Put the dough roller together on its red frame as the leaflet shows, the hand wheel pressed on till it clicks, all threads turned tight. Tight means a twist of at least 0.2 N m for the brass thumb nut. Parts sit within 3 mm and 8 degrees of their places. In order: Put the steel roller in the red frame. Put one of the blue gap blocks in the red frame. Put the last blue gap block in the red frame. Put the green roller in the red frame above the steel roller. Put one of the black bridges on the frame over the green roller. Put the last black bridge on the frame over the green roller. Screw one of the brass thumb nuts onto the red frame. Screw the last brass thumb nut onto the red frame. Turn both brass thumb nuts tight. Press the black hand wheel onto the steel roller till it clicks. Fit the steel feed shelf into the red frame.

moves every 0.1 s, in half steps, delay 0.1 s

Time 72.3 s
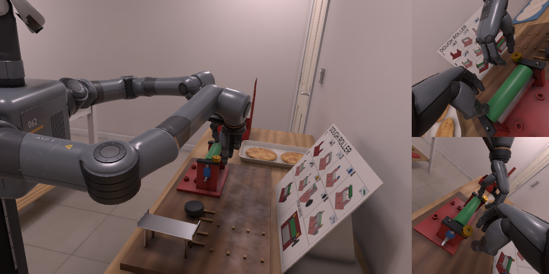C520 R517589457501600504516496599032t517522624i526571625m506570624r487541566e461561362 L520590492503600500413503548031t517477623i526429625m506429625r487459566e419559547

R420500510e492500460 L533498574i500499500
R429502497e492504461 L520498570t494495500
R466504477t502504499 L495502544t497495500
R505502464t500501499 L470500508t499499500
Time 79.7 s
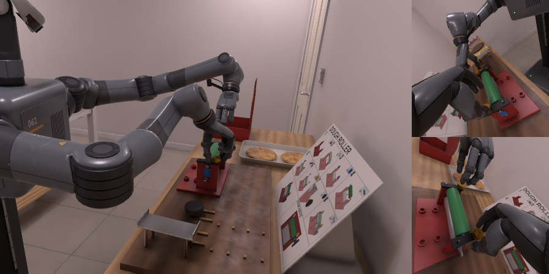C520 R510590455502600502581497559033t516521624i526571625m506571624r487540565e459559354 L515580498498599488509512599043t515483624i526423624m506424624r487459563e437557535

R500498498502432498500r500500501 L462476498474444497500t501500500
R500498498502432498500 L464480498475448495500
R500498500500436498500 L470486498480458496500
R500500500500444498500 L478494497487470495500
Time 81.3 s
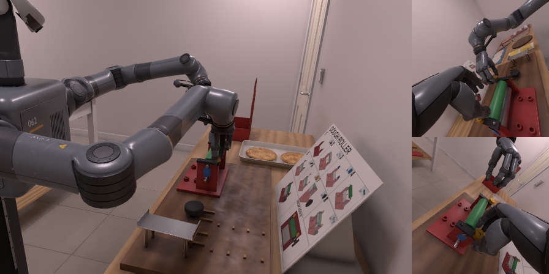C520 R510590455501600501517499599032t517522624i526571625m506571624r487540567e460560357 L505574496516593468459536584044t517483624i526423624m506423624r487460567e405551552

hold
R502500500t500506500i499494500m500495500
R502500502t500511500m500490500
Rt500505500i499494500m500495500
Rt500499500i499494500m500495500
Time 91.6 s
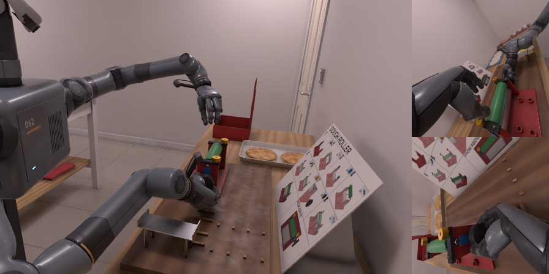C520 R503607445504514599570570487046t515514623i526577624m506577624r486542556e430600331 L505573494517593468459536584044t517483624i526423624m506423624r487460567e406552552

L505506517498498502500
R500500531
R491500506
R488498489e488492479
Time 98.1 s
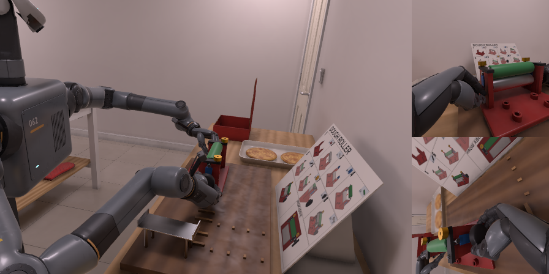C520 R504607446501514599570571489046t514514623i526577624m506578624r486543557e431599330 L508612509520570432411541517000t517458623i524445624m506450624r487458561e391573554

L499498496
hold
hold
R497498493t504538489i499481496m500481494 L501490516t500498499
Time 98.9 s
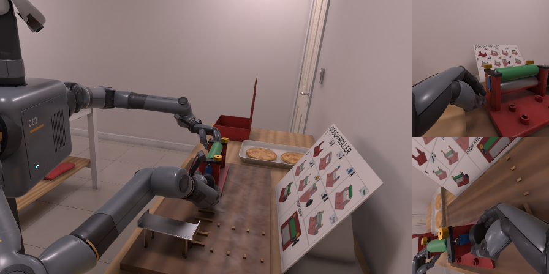C520 R504607446501514599570571489051t514512623i526579625m506580624r486543557e431599330 L510606515520570431411541517006t517464623i525441624m506443624r487460564e392570554

R490492459t500498500i500502500m500501500 L496390462513498515500t500506500
R490478451t501494499i501506500m500505500r500499502 L496394432518498522500
R495462446t502491500i501511500m500511500r500499505 L498406410521498529500
R498452432t502490500i501513500m500513500r500499505e480444447 L501424398524498530500t501500501
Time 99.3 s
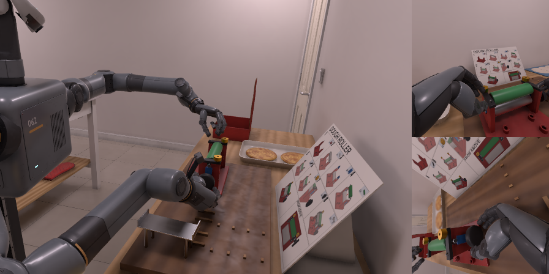C520 R503604439501514599570570490056t514510623i527582625m506583625r486543557e428596324 L509587507513577438406530519020t516472623i525435624m506435624r487460567e393553554

R500444414t502494501i501507500m500508500r500499505 L505442391525496528500
R501438398t501498500i500501500m500502500r500499505 L507456379526498524500
R501438390t501501500i500497500m500498500r500499504 L509464371525500519500
R501442386m500497500r500499503 L508474367523500515500
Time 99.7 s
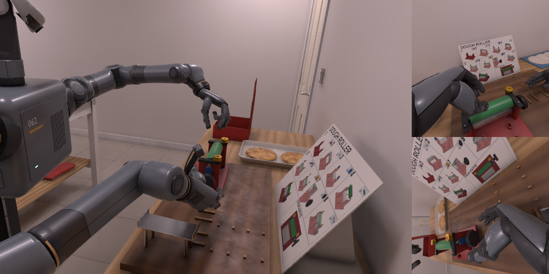C520 R502593421501514599570571489076t516501623i528593625m506594625r487541564e421582312 L510574485496588453402506520020t517472624i525435624m506435624r487460567e408551551

R502446384i500499500 L501484367523500509500
R502450382 L493494370520502502500
R502452382 L484500370517504495500
R502454382 L474508372517502489500
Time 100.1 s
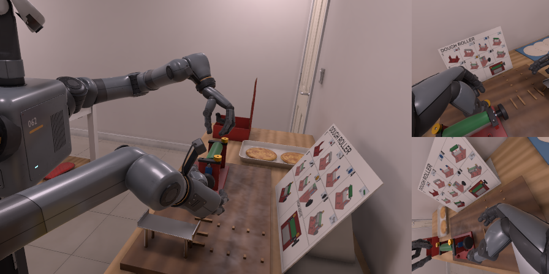C520 R503580393501514599570571489072t517502623i528591625m506592625r487540567e405565301 L510571453489595470402495520020t517472624i525435624m506435624r487460567e436555536

R504460384 L463516376515502485500
R502474404 L450522379513502478500
R502490431 L440526387510502471500e545504442
R502500464 L428532397509500469500
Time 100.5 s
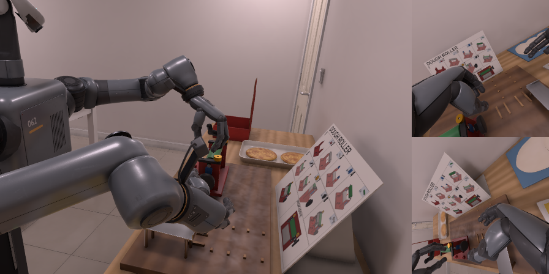C520 R504573372501515599570571489072t517502623i528591625m506591625r487540567e398562300 L502575427501598482403505522020t517472624i525435624m506435624r487460567e448556522

R501502488 L418536405507500467500
L410542414505498464500
L408548421503498466500
L407558429503498468500e530514406
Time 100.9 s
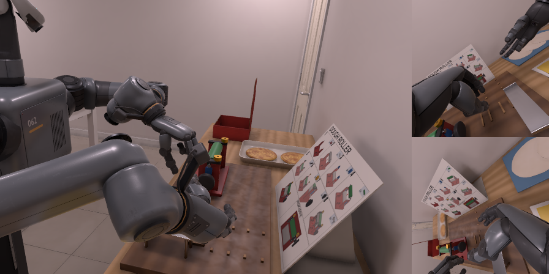C520 R504573369501515599570571489072t517502623i528591625m506591625r487540567e398563300 L485583407527596488407529522020t517472624i525435624m506435624r487460567e456560506

L410564440502498470500e525504401
L433564459501498478500e515510419
L462558478501498488500
L484536490501500494500
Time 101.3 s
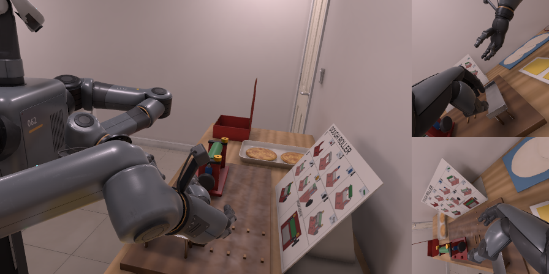C520 R504574368501515599570571489072t517502623i528591625m506591625r487540567e398563300 L470595396544589489414546521020t517472624i525435624m506435624r487460567e459561491

hold
hold
hold
L500514502500502502500t500497500i500502500m500502500
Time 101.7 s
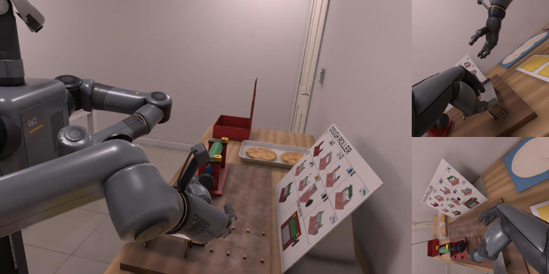C520 R504574369501515599570571489072t517502623i528591625m506591625r487540567e398563300 L468599394547588490415548521020t517472624i525435624m506435624r487460567e460563488

L499528504t500494500i500504500m500504500
L499528504i500504500m500504500
L500520502t500495500i500505500m500504500
L498512500t500495500i500505500m500504500
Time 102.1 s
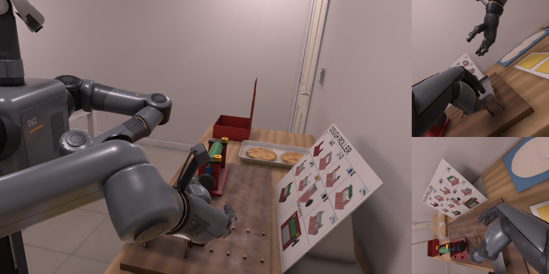C520 R504574369501515599570571489072t517502623i528591625m506591625r487540567e398563300 L468603395546588489415547522012t517467624i525438625m506438624r487460567e459565489

Lt500495500i500505500m500504500
Lt500495500i500505500m500505500
Lt500495500i500499500m500499500
Lt501490496i500505498m500504498
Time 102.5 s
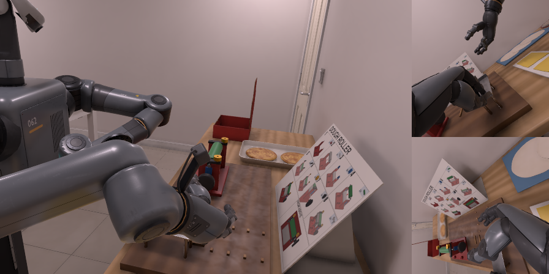C520 R504574368501515599570571489072t517502623i528591625m506591625r487540567e398563300 L468605395546588489415547522002t517462624i524443625m506442625r487460567e459566489

Lt504471485i499516493m500514492r500500497
Lt507457471i498526487m500523486
L502496500t509455467i498527485m500524484r500500497
L502478500t509457469i498528485m500525484r500500497e503484505
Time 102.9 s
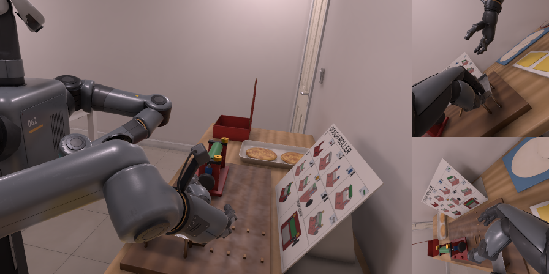C520 R504574368501515599570571489072t517502623i528591625m506591625r487540567e398563300 L468605395546588489415547522000t516456622i524444625m506443624r487460564e459566489

L507454504500502500500r500500497e502476511
L527430510501506504500r500500497e499464535
L553416521504512511500t510459470r500500497e492452566
L574416536505518517500e483450592
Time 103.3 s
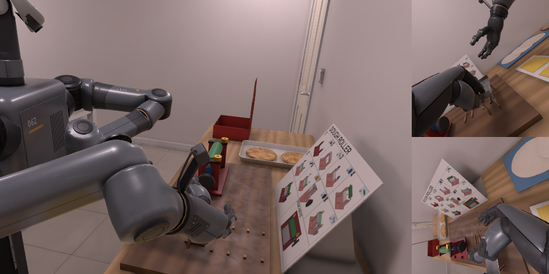C520 R504574368501515599570571489072t517502623i528591625m506591625r487540567e398563300 L474592397541591489413542527000t516456621i524443625m506443624r487460560e459558496

Re500500498 L585424553505526524500t510459471i498529484m500526483r500499498e467454610
L576434575506534530500e448460622
L558442596503538533500e431458624
L524454611497540532500r500499499
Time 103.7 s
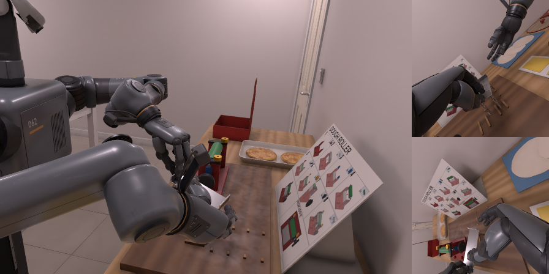C520 R504574368501515599570571489072t517502623i528591625m506591625r487540567e398562300 L489578412516598486415521548000t516455621i524443625m506443624r487459558e448549521

L494466617494542529500
L475476621493542525500
L469486620490540520500
L473496621487540516500
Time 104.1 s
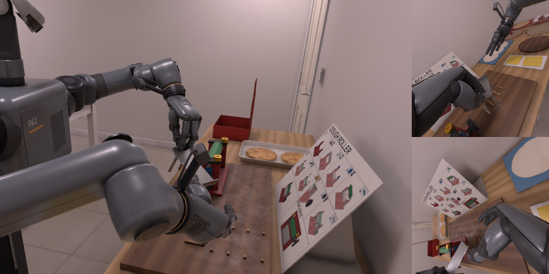C520 R504574369501515599570571489072t517502623i528591625m506591625r487540567e398562300 L485573435494598480428510569000t516455621i524443625m506443624r487458557e432545538

L486502624483540511500
L505508624481544504500
L521514623478546497500e466514515
L532522621475546491500
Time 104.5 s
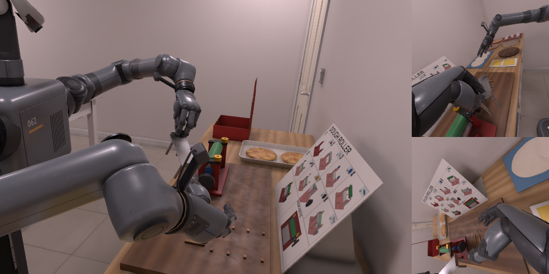C520 R504573369501515599570571489072t517502623i528591625m506591625r487540567e398562300 L483574464482594470455519587000t516455621i524443625m506443624r487458557e411545550

L534530620475546484500t511460472r500499499
L535542616476546479500
L536552612477546473500
L539566598482542470500
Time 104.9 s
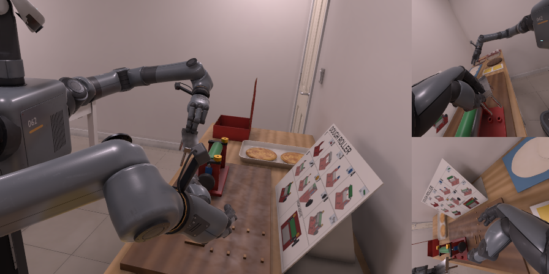C520 R504574369501515599570571489072t517502623i528591625m506591625r487540567e398562300 L491581489486590459491540591000t517456622i524443625m506444624r486457556e414555549

L540576580485536472500i498530483e550554476
L534574550492526482500e548542473
L524562521496514491500
R498498498500500498500 L511538504
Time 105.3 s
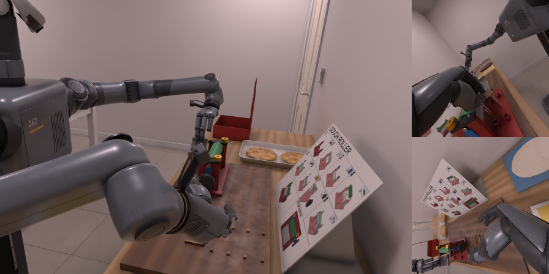C520 R504574369501515599570571489072t517502623i528591625m506591625r487540567e398562300 L499595501492588454514547587000t517456622i524443625m506444624r486457556e423564545

hold
L496502499
hold
L500500500500502500500
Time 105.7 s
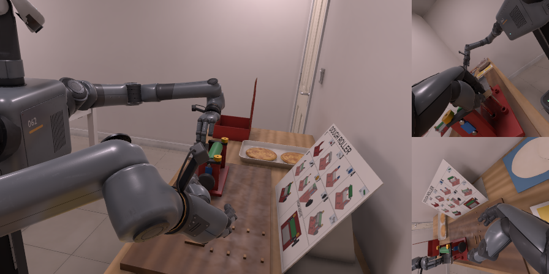C520 R504573368501515599570570489072t517502623i528591625m506591625r487540567e398562300 L499597501492589455515546587000t517456622i524443625m506444624r486457556e423565544

L500500500496510497500
L498500500495518497500
L498500500496514497500
hold
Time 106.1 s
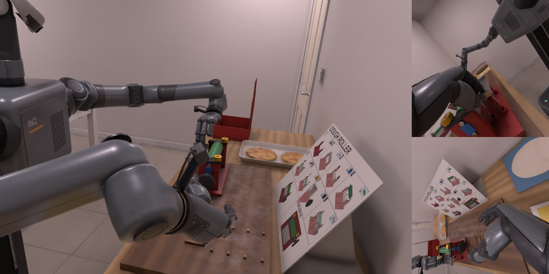C520 R504573368501515599570570489072t517502623i528591625m506591625r487540567e398562300 L499597501489588454523548585000t517456622i524443625m506444624r486457556e426566543

hold
L498498500t509460473i498531483m500525483
hold
hold
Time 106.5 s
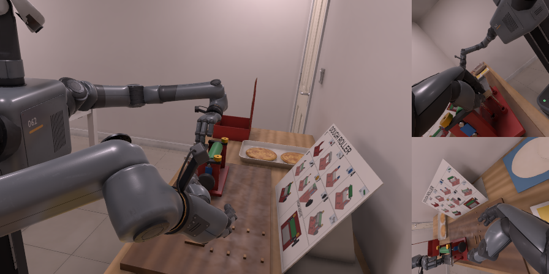C520 R504573368501515599570570489072t517502623i528591625m506591625r487540567e398562300 L499597501489588454524547585000t517456622i524443625m506444624r486457556e426567542

L500504500498500502500
L500508500
L500510500498502500500
L500512500
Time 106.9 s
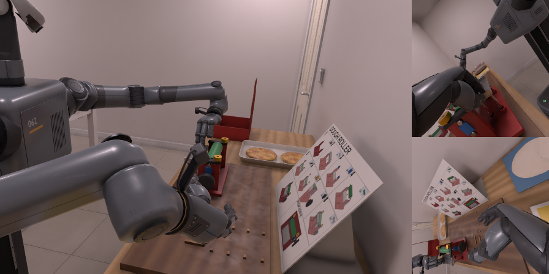C520 R504573368501515599570570489072t517502623i528591625m506591625r487540567e398562300 L499599501489588453524548584000t517456622i524443625m506444624r486457556e427567542

L500512500498500500500
L500514498
hold
hold
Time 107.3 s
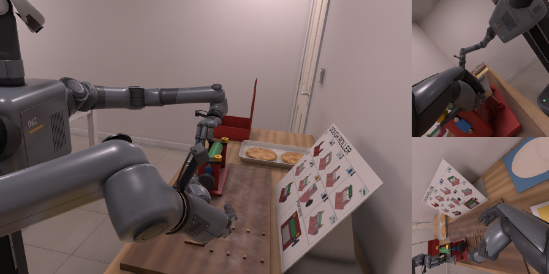C520 R504573369501515599570570489072t517502623i528591625m506591625r487540567e398562300 L499602500489588453524548584000t517456622i524443625m506444624r486457556e427569542

hold
L500502500t504478490i499517493m500514493
L500504500t500501500i500501500m500501500
Li500499500m500499500
L500500502500500502500t500501499i500499499m500498499
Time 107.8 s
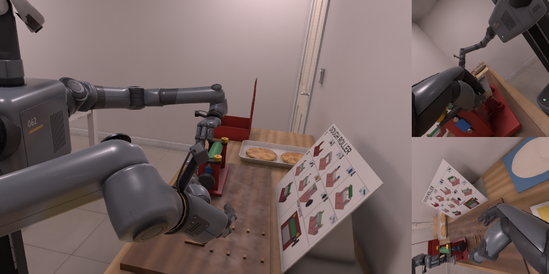C520 R504573368501515599570570489072t517502623i528591625m506591625r487540567e398562300 L499602501489588453524548584000t517459622i524442625m506443625r486457556e427569542

L502486509t500500499i500498499m500498499
L503466515500500500500t500501500i500498500m500498500
L489450504503500495500t500509501i501493500m500493500r500502504
L471442482506500489500t500510501i500495500m500495500r500503506e464466527
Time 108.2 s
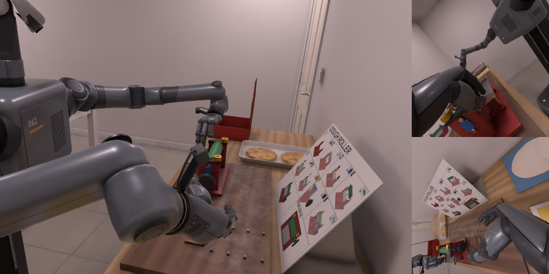C520 R504574368501515599570570489072t517502623i528591625m506591625r487540567e398562300 L498596502490588454525547585007t517462622i525438625m506439624r486458557e426566543

L453432460509500488500t500508501i500498500m500497500r500503507e446454536
L441424443511500488500r500501506e444446533
L436426434509500498500t500502501r500500504
L439432432509500508500
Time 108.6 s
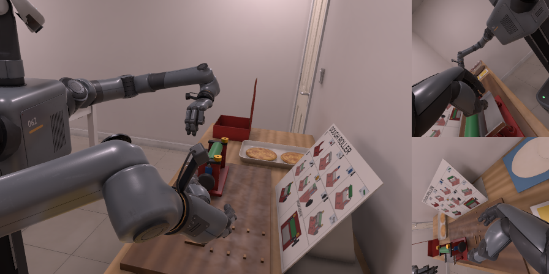C520 R504573368501515599570570489072t517502623i528591625m506591625r487540567e398562300 L487581491497592461528538588017t517470623i525436625m506436624r487460565e415556549

L452452445506500511500r500500501
L467472462503500513500r500500501
L482488480
hold
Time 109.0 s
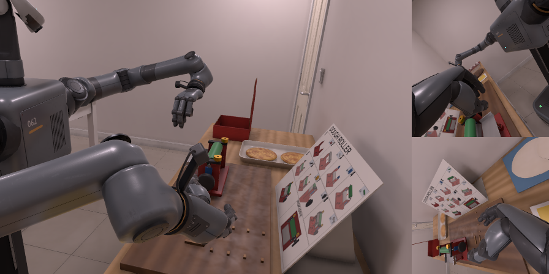C520 R504573368501515599570570489072t517502623i528591625m506591625r487540567e398562300 L480574482490593464525537590018t517470624i525436625m506436624r487460566e413552550

hold
hold
hold
hold
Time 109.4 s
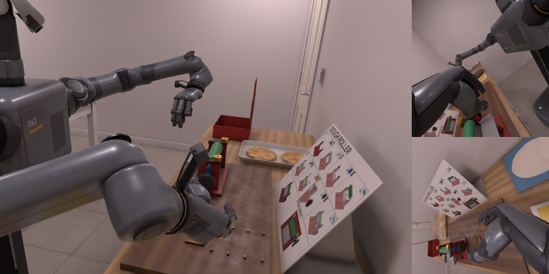C520 R504573368501515599570570489072t517502623i528591625m506591625r487540567e398562300 L479574482490593464525538589018t517470624i525436625m506436624r487460567e413552550

hold
hold
hold
hold
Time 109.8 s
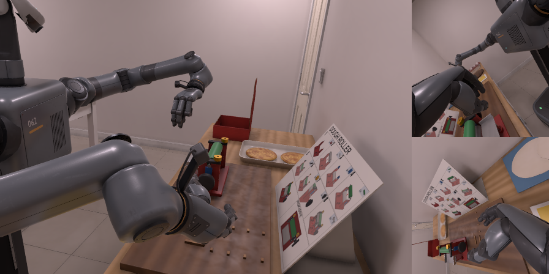C520 R504573368501515599570570489072t517502623i528591625m506591625r487540567e398562300 L479574482490593464525538589018t517470624i525436625m506436624r487460567e413552550

hold
hold
hold
hold
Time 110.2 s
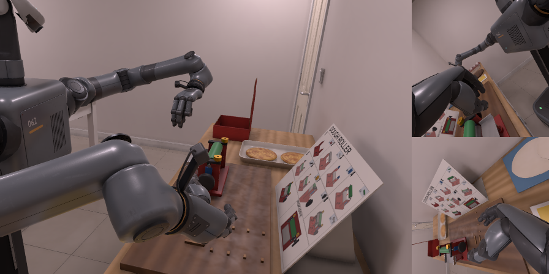C520 R504573368501515599570570489072t517502623i528591625m506591625r487540567e398562300 L479574482490593464525538589018t517470624i525436625m506436624r487460567e413552550

done
